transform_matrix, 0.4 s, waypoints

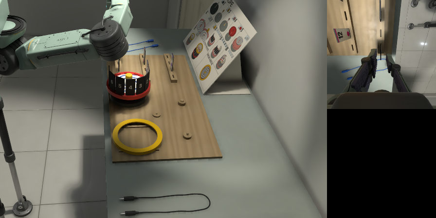R 589 226 121, 0 0 -100, -100 1 0, 22. Base. Camera 510 -1135 826, 17 77 -61, 99 -15 9
matrix: -0.009 -1.000 -0.002 0.589 -1.000 0.009 -0.002 0.226 0.002 0.002 -1.000 0.121; gripper: 0.022
base: 0.000 0.000 0.000

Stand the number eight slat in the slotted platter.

matrix: -0.012 -1.000 -0.001 0.592 -1.000 0.012 0.000 0.226 0.000 0.001 -1.000 0.090; gripper: 0.013
